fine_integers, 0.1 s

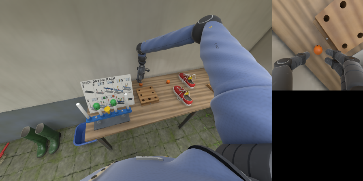R 895 -204 88, -1 0 -100, -81 58 1, 48, tips 0 -36 177, 15 35 178, -15 35 178. Base. Head -10 47. Camera 137 -18 764, 66 -11 -74, -17 -99 0
89539,-20359,8756,14332,-27877,-78,4780,0,-3572,17677,1517,3459,17829,-1517,3457,17772,0,0,0,-1690,8270

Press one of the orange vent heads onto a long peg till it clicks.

89571,-20273,8356,14368,-27934,-39,4788,0,-3599,17683,1517,3439,17820,-1517,3398,17762,0,0,3,-1684,8264
